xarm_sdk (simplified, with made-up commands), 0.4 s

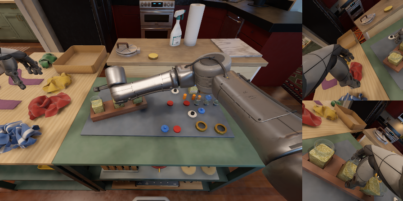R 637 195 108, -1 1 -100, 94 35 -1, 77, tips 11 4 134, 25 97 135, 7 97 136, -11 98 131. L 545 482 306, 0 1 -100, -100 -10 0, 78, tips 11 -4 134, 25 -97 136, 7 -98 135, -11 -98 131. Base. Head 0 46. Camera 136 4 603, 69 0 -72, 0 -100 0
right.set_servo_cartesian([637.1, 195.4, 107.8, -179.6, -0.8, 110.3])
right.set_gripper_position(631)
right.move_thumb(10.9, 3.9, 134.0)
right.move_index(24.9, 97.1, 135.4)
right.move_middle(6.7, 97.2, 135.8)
right.move_ring(-11.3, 98.2, 131.2)
left.set_servo_cartesian([545.4, 481.8, 305.6, 180.0, 0.3, -84.4])
left.set_gripper_position(636)
left.move_thumb(10.9, -3.8, 134.0)
left.move_index(25.3, -97.5, 135.6)
left.move_middle(6.8, -97.8, 135.2)
left.move_ring(-11.2, -98.0, 131.4)
base.move(0.0, 0.0, 0.0)
head.move(0.1, 45.8)

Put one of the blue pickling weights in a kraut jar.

right.set_servo_cartesian([636.9, 195.4, 162.1, -179.6, -0.7, 110.3])
right.set_gripper_position(634)
right.move_thumb(11.2, 3.4, 134.0)
right.move_index(24.9, 96.6, 135.4)
right.move_middle(6.6, 96.8, 135.8)
right.move_ring(-11.2, 98.0, 131.2)
left.set_servo_cartesian([545.2, 481.8, 305.8, 180.0, 0.3, -84.4])
left.move_thumb(11.4, -4.4, 134.0)
left.move_index(25.3, -97.6, 135.6)
left.move_middle(6.8, -97.9, 135.3)
left.move_ring(-11.2, -98.1, 131.4)
base.move(0.0, 0.2, 0.0)
